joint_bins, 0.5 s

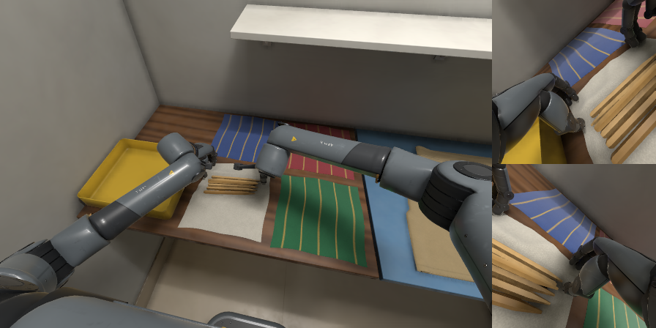R joints 68 27 -80 76 -142 61 -104, 587 42 17, 1 0 -100, 100 4 1, 38, tips 16 19 124, 26 74 125, 6 73 125, -13 40 67. L joints 11 42 -29 104 23 -59 34, 575 243 16, 0 -2 -100, -100 10 0, 38, tips 17 -19 124, 26 -73 124, 6 -73 124, -13 -40 67. Torso joints 678. Base. Head 11 50. Camera 122 14 628, 63 13 -77, 20 -98 0

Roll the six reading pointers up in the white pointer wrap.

128 128 128 130 132 131 126 59 128 132 128 128 127 127 128 121 128 128 128 128 126 129 128 131 129 123 129 67 127 125 128 128 132 128 128 133 128 128 128 128 128 128 128 128 128 128
